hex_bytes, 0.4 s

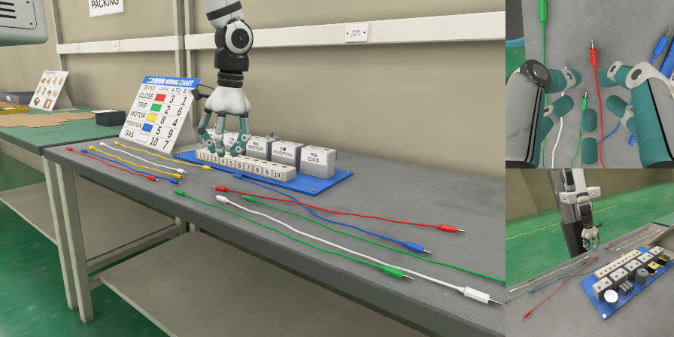R -65 187 780, -9 100 2, 99 8 10, 38, tips 0 -28 146, 26 -8 146, 16 22 146, -16 21 146, -26 -8 146. Camera 302, 0 29 96, 100 -2 0

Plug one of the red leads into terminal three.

83982697780681BBB1C1E800800800800800800800800800800800800800800800
